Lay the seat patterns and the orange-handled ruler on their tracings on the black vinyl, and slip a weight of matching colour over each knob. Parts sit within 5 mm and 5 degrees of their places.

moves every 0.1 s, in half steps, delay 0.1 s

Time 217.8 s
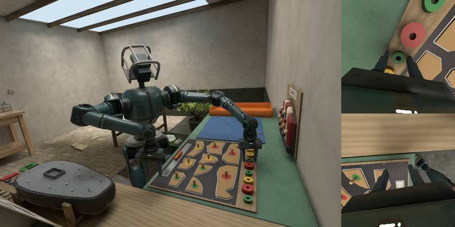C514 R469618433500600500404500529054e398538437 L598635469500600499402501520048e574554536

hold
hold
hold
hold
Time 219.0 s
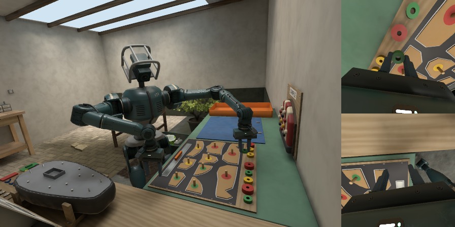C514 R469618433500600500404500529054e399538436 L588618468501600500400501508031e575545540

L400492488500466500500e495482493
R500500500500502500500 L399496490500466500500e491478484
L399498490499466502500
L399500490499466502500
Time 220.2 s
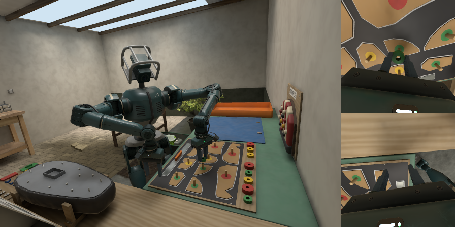C514 R469618432500600500404500530054e398539437 L531622462500600500416500445031e566540523

L500504500
hold
hold
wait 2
L501502498500498500500
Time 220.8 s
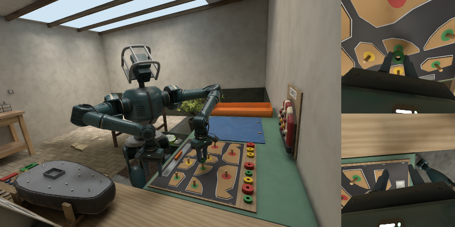C514 R469618432500600500404500530054e398539437 L531623462500600500416500445031e566540523

L502506496
L501508498
L500510500
L500510500
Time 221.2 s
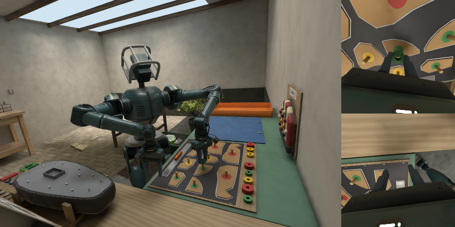C514 R469618432500600500404500530054e398539437 L531624461500600500417500444031e566541522

L500510500
L500508500
L500510500
L500510500
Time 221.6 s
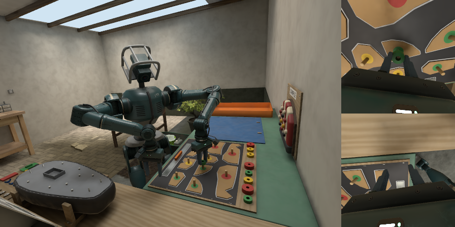C514 R469618432500600500404500530054e398539437 L531626461500600500417500444031e566542522

L500510500
L500510500
L500510500
L500508500
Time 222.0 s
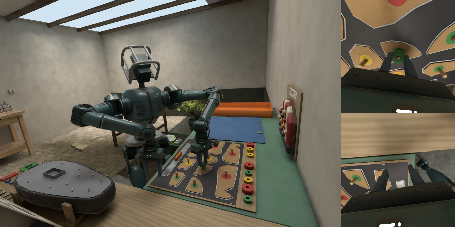C514 R469618432500600500404500530054e398539437 L531629461500600500417500444031e565544522

L500508500
L500510500
L500512500
L500510500
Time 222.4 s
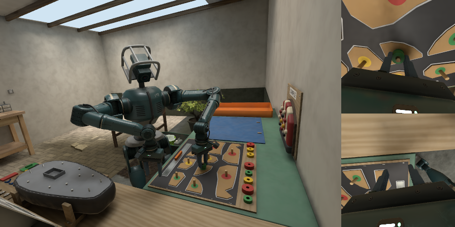C514 R469618432500600500404500530054e398539437 L531631461500600500417500444031e565545521

L500508500
L500510500
L500508500
hold
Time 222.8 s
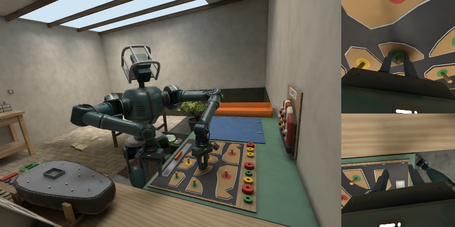C514 R469618432500600500404500530054e398539437 L531633461500600500417500444031e565546521

hold
L500500500501500498531
hold
hold
hold
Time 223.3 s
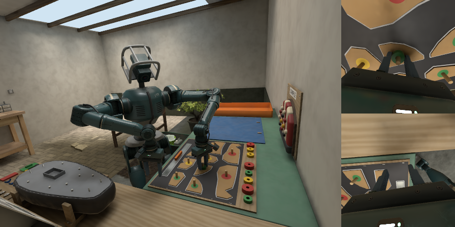C514 R469618432500600500404500530054e398539437 L531633461501600500417501444040e565547520

hold
hold
L500486500
L500462500e502472505
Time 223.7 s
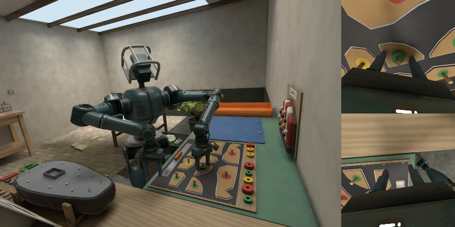C514 R469618432500600500404500530054e398539437 L531633461501600500417501444062e565547520

R501498498 L503444499
R504496493 L509440496500504500500
R513492475 L529448488499514502500
R523486456 L554468479502524501500
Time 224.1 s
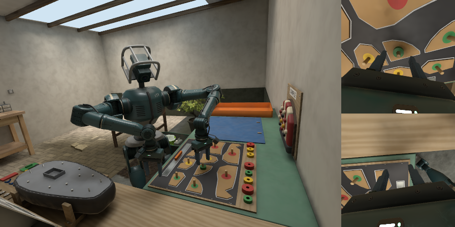C514 R469618432500600500404500530054e399539437 L532623461501600500416501445062e565540522

R534482441 L575484470502532501500
R539480430 L584494465500538500500
R539476426e551502502 L589498464500540500500
R539474426e554500506 L589502464500542500500
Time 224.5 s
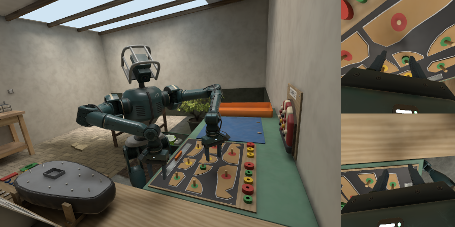C514 R476614419500600500405500530054e406540436 L547618454500600500406500466062e567542524

R537478429 L584504465500540500500
R535480435 L579506467501536498500
R528482447 L561506474498528499500
R517490468498500499500 L535504485498518499500
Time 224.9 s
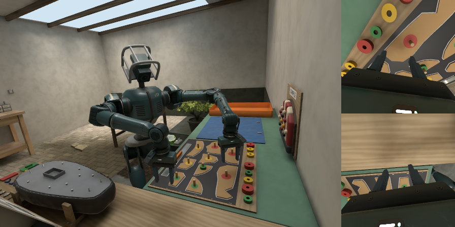C514 R484609404500600501404500529054e419541438 L566618447500600501400500495062e564546520

R507496486 L517502493
hold
hold
L500500500500502500500
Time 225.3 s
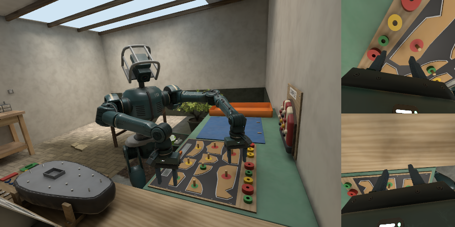C514 R486607400500600500404500529054e424542439 L571619445500600500400500503062e563548518

hold
L500500500500500500500
B501500503
B503499512
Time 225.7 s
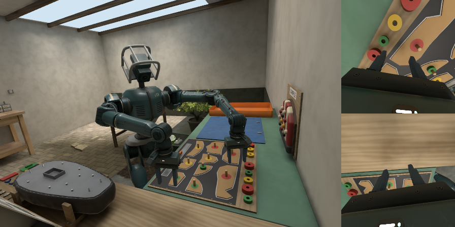C514 R486607400500600500404500529054e423542439 L571619445500600500400500503062e563548518

B507496525
B511494538
B514493549
B517493559
